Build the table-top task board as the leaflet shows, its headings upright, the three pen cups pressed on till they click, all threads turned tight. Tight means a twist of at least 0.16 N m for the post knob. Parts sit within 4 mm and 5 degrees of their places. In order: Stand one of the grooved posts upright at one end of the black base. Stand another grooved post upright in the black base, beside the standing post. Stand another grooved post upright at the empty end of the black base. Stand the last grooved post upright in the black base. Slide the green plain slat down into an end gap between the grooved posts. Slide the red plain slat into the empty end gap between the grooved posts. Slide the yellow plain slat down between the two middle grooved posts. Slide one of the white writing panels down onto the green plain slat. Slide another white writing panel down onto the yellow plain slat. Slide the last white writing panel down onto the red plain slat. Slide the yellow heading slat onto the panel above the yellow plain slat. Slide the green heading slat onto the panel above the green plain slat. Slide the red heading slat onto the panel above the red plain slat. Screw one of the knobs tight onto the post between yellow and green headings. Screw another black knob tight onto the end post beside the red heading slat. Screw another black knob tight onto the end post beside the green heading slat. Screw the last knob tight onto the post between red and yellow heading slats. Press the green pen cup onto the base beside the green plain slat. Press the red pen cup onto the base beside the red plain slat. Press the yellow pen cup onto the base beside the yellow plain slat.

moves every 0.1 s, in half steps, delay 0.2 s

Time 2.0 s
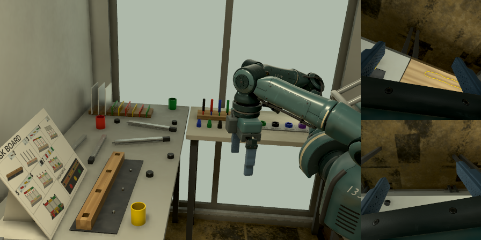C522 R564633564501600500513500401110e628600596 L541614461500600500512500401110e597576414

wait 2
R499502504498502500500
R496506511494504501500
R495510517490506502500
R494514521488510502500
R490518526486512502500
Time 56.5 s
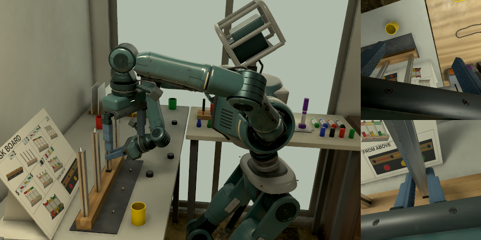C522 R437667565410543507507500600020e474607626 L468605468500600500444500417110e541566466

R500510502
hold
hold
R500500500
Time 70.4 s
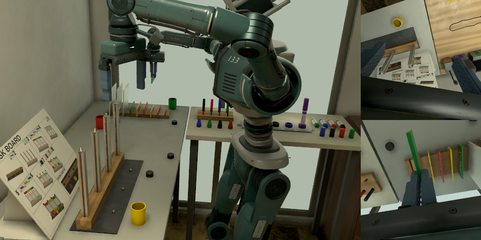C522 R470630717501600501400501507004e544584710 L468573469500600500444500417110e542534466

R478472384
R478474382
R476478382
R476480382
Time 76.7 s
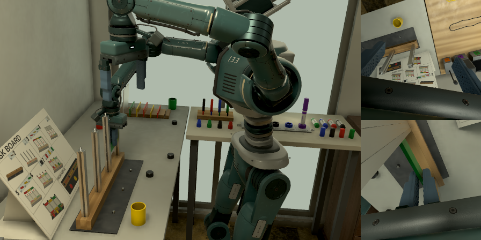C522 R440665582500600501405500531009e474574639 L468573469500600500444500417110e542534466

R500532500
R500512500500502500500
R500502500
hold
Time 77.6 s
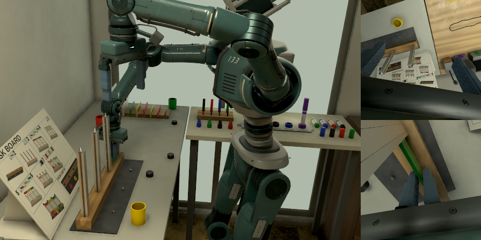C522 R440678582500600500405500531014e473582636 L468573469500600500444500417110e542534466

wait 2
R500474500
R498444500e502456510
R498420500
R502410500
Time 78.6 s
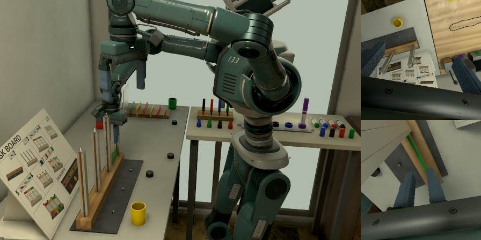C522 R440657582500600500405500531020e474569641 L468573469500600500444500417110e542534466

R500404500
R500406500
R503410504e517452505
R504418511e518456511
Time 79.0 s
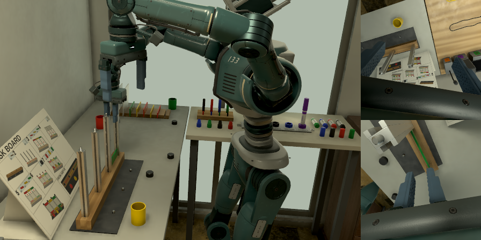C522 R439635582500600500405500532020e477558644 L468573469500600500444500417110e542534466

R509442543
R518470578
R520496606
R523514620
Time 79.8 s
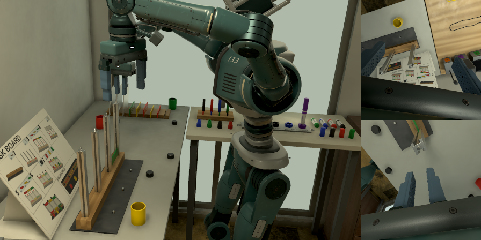C522 R446619612500600500405500532020e490552672 L468573469500600500444500417110e542534466

R519538621
R519540621
R520540618e570558563
R520540618502498500500
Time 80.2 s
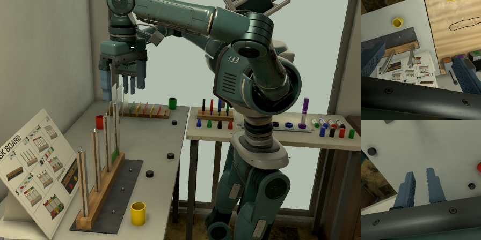C522 R450627638500600500405500532020e503561691 L468573469500600500444500417110e542534466

R521542620502488500500
R520542618500478500500
R522544616500472500500
R524544618502472500500
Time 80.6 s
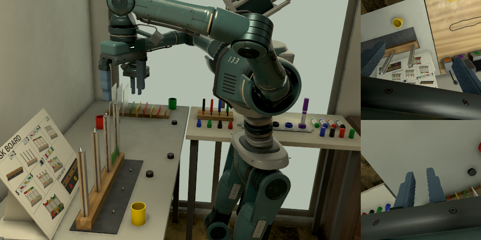C522 R455636665500600500404500528020e519574703 L468573469500600500444500417110e541534466

R526544617502480500500
R528544613500488500500
R530548615
R532548612
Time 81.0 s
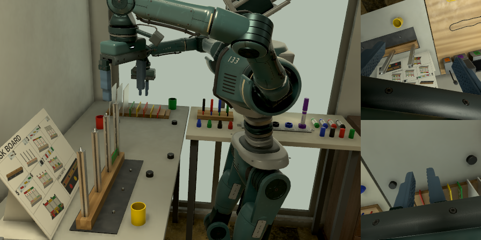C522 R461646691501600500400501509020e533582708 L468573469500600500444500417110e541534466

R533550610
R537554607
R538556601
R534556590e492486501
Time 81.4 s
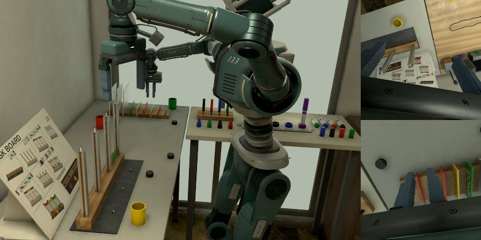C522 R468657716501600500400501507020e541585710 L468573469500600500444500417110e541534466

R522552559e479484497
R511544527e477492496
R501526508
hold
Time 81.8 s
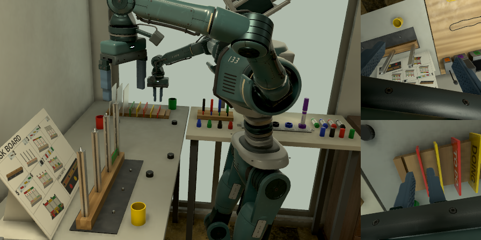C522 R476669734501600500400501507020e540584709 L468573469500600500444500417110e542534466

hold
hold
hold
hold
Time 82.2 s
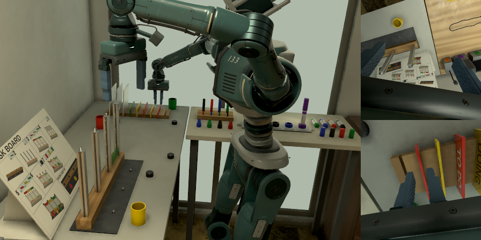C522 R476673735501600500400501507020e538583709 L468573469500600500444500417110e542534466

R500500498
hold
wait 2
R501514520
R502530536500500502500
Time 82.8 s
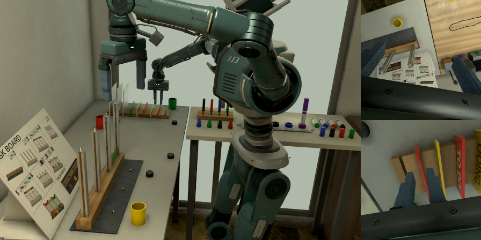C522 R476673735501600500400501507020e538583709 L468573469500600500444500417110e542534466

R502542536
R503544528502498500496e459510487
R501542516e466518490 Le498504500
R499536504
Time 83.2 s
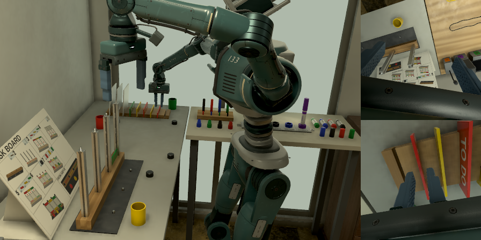C522 R477680742500600500400500507020e531583708 L468573469500600500444500417110e542534466

R502522500
R500506500
hold
R500500500500502500484
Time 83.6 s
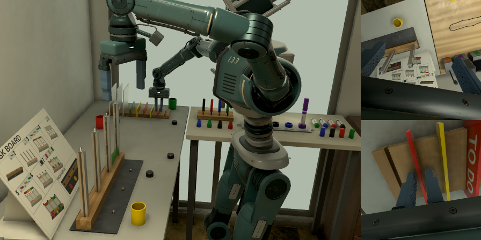C522 R477686743500600501400500506016e526586706 L468573469500600500444500417110e541534466

hold
hold
hold
hold
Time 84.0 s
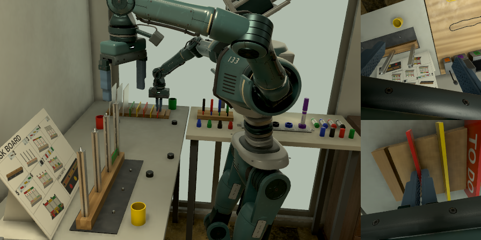C522 R477686743500600501400500507005e525586706 L468573469500600500444500417110e541534466

hold
R500482500
R500460498
R503442483
R508432464
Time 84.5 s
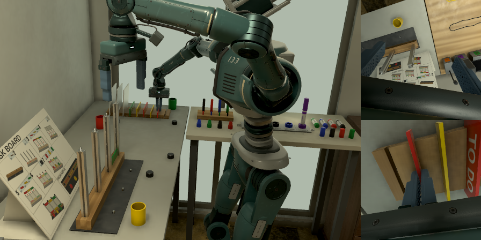C522 R477685743501600501400501507004e527586706 L468573469500600500444500417110e541534466

R511434443
R513442433
R512456441
R511472458
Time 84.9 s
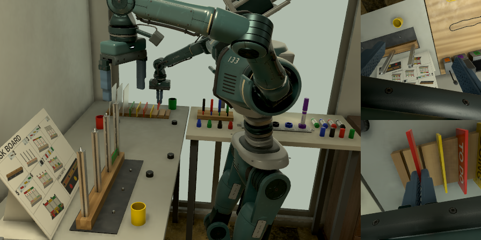C522 R478671735500600501400500507004e541582710 L468573469500600500444500417110e541534466

R506488477
hold
hold
hold
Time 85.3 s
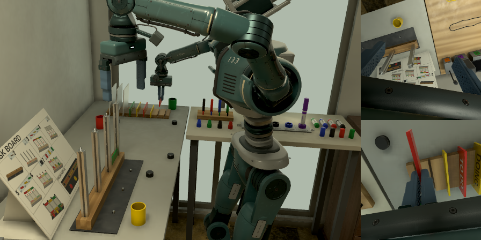C522 R480664726500600501400500507004e549581710 L468573469500600500444500417110e541534466

hold
hold
R500502500
hold
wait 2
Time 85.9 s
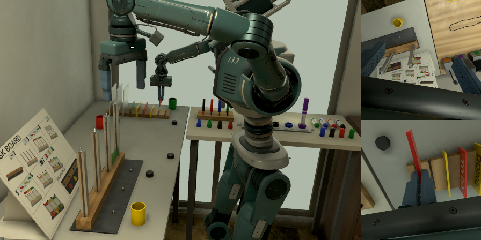C522 R480664726500600501400500507004e549581710 L468573469500600500444500417110e541534466

B500501500
B500504500
R500500500 B500508500
B501511500
B501515500
B501519500
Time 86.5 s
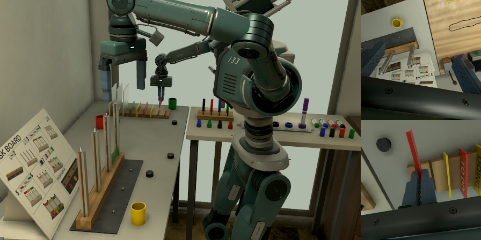C522 R480664724500600500400500507004e549581709 L468573467500600500444500417110e542534464

B501523500
B501526500
B501528500
B502531500
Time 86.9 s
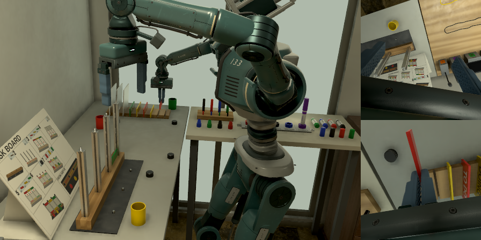C522 R481664716500600500400500507004e550581701 L469573459500600500444500417110e543534456

B502533500
B502535500
B502536500
B502537500
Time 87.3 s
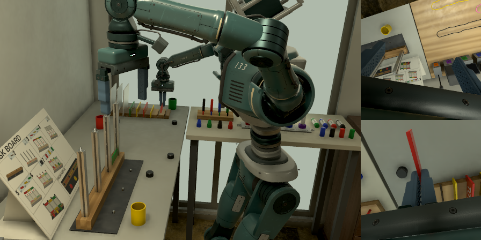C522 R483664702500600501400500507004e552581687 L471573446500600500444500417110e545534443

B501537501
B501537501
B502537500
B502536500
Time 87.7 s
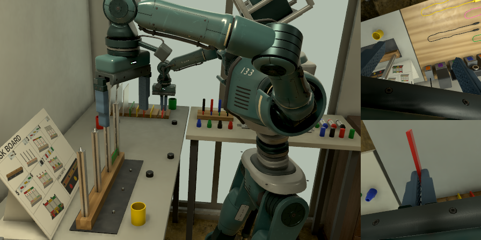C522 R485664686500600501400500507004e554581671 L473573429500600500444500417110e547534426

B502535500
B502533500
B502531500
B501529500
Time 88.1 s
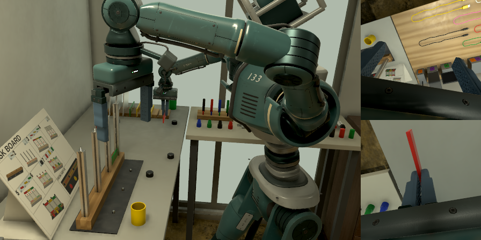C522 R488664670500600501400500507004e556581655 L476573413500600500444500417110e549534410

B501526500
B501523500
B501520500
B501517500
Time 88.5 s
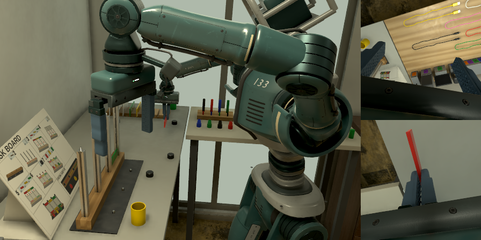C522 R489664657500600501400500507004e558581642 L477573400500600500444500417110e551534397

B501513500
B500508500
B500504500
hold
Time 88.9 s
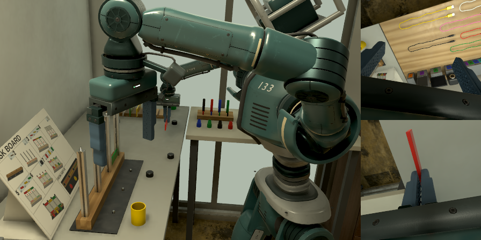C522 R490664649500600501400500507004e559581634 L479573392500600500444500417110e552534390

hold
hold
hold
R492482479
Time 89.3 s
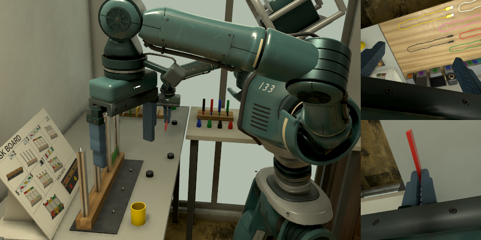C522 R491664649500600501400500507004e559581633 L479573392500600500444500417110e552534389

R482464452
R471452428
R462448411
R458450400
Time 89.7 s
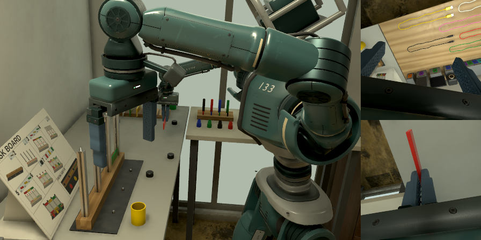C522 R488659642500600501400500507004e560581633 L479573392500600500444500417110e552534389

R460456395
R459460391
R459462389
R459464389
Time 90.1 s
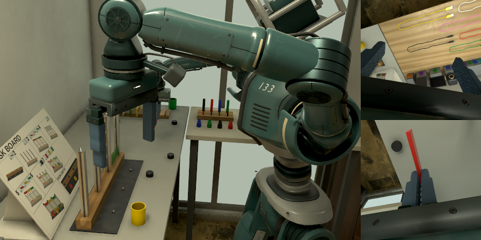C522 R479648619500600501400500507004e553581633 L479573391500600500444500417110e552534389

R459466389
R459466389
R459466391e417488466 Le500500500
R459466391
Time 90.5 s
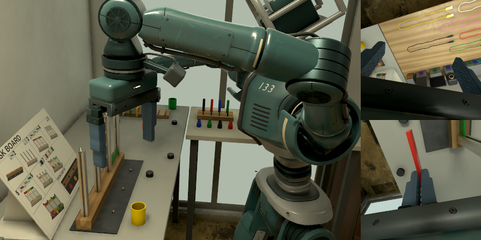C522 R469640595500600501400500507004e538581630 L479573391500600500444500417110e552534389

R459464391
R459464389
R457464392
R459464391
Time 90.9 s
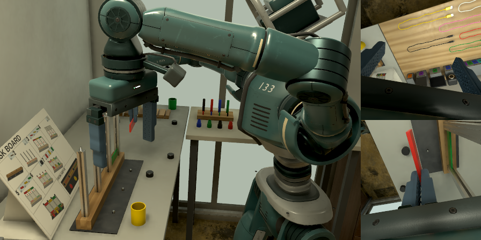C522 R460633571500600501400500507004e519578621 L479573391500600500444500417110e552534389

R457462392
R457462392500502500500e434476414
R455462392e441472407
R453464392
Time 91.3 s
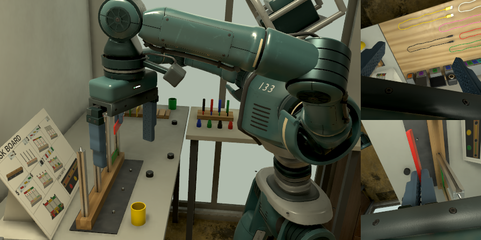C522 R450624547500600501400500507004e502575605 L479573391500600500444500417110e552534389

R451468395
R453474403
R457484416
R470498444
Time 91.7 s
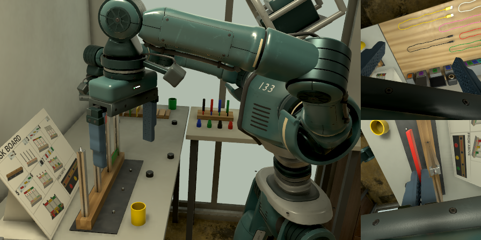C522 R439617523501600501400501508004e489570582 L479573391500600500444500417110e552534389

R483510472
R493510493
R498504500
hold
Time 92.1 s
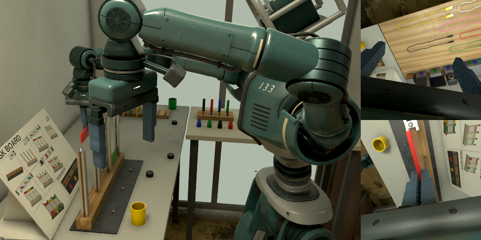C522 R434617512500600501400500508004e485569566 L479573391500600500444500417110e552534389

hold
R500504500
R500508500498498500500
R498510502
R498510502
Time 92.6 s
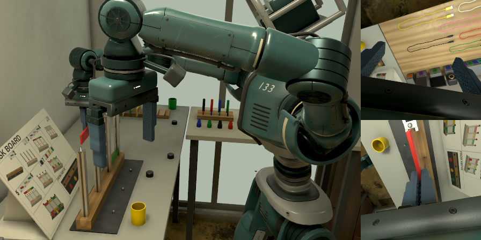C522 R434618512500600501400500508004e485569566 L479573391500600500444500417110e552534389

R500510500
R500512500
R500512500
R500512500
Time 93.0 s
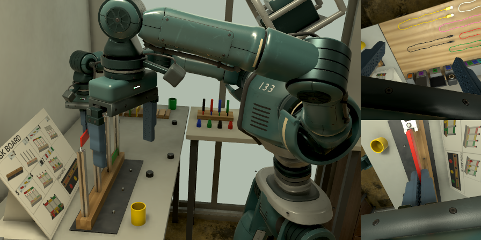C522 R433620513500600500400500507004e485571567 L479573391500600500444500417110e552534389

R500510500
R500510500
R500512500
R500510500
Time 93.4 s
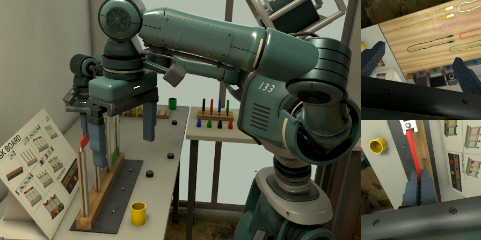C522 R433622513500600500400500507004e485572567 L479573391500600500444500417110e552534389

hold
hold
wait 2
R500524500500502500509
R500550500500506500500
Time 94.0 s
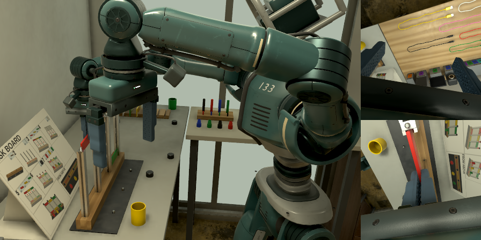C522 R433624513500600500400500507004e485573568 L479573391500600500444500417110e552534389

R500564500500518500500
R500564500500530500500
R500572500500530500509
R500580500500526500509
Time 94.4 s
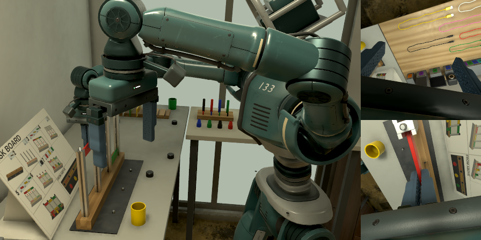C522 R433633513500600500401500514005e485577568 L479573391500600500444500417110e552534389

R500586500
R500588500498506500509
R500592500
R500590498
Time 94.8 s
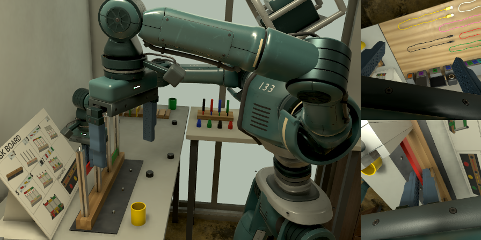C522 R434650513500600501405500530008e485585567 L479573391500600500444500417110e552534389

R500584500500500500500
R500574500
R500554500
R500532498
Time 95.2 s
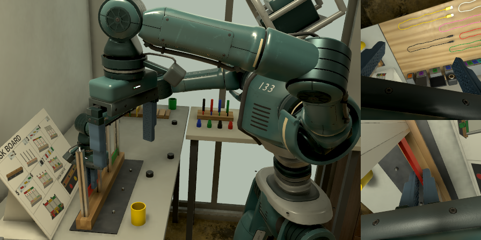C522 R434670512500600500405500531009e486595564 L479573391500600500444500417110e552534389

R500514500
hold
R500500500500502500509
hold
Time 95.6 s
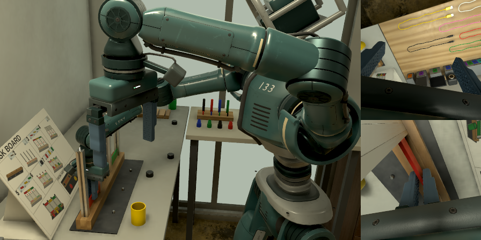C522 R434678512500600500405500530009e486599561 L479573391500600500444500417110e552534389

hold
hold
hold
R500500500500500500511
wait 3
